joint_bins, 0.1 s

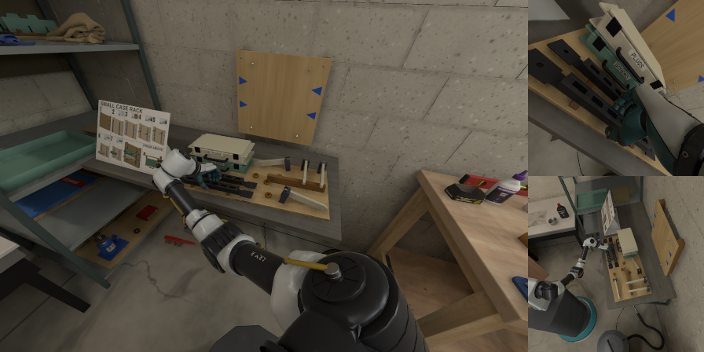R joints 52 5 58 -37 -91 52, 615 -395 40, -12 -15 -98, 43 -90 9, 34, tips 15 22 124, 21 71 125, 4 71 125, -12 72 122, -28 75 110. Torso joints 296. Base. Head -51 36. Camera 84 -72 558, 46 -63 -62, -78 -63 6

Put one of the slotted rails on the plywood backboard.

128 128 129 128 128 128 74 128 129 128 128 129 128 128 128 128 128 126 128 128 126 128 128 128 128 128 128 128
